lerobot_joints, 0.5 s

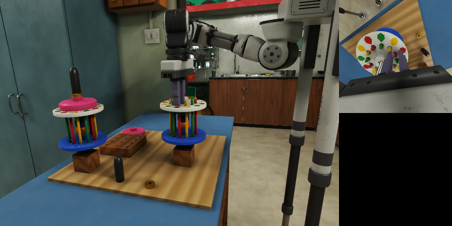R joints 27 105 -81 126 -73 88 -64, 534 234 1041, 0 0 -100, 27 96 0, 17. Torso joints 686. Base. Camera 351 862 1172, 31 -92 -25, -95 -31 -4
{"j1.pos": 26.9, "j2.pos": 105.0, "j3.pos": -81.1, "j4.pos": 126.3, "j5.pos": -72.7, "j6.pos": 88.2, "j7.pos": -64.3, "grip.pos": 15, "t1.pos": 686.5, "forward.pos": 0.0, "left.pos": 0.0, "turn_left.pos": 0.0}

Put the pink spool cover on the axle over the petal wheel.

{"j1.pos": 28.6, "j2.pos": 107.7, "j3.pos": -75.0, "j4.pos": 122.8, "j5.pos": -67.1, "j6.pos": 92.6, "j7.pos": -67.5, "grip.pos": 49, "t1.pos": 686.5, "forward.pos": 0.0, "left.pos": 0.0, "turn_left.pos": 0.0}
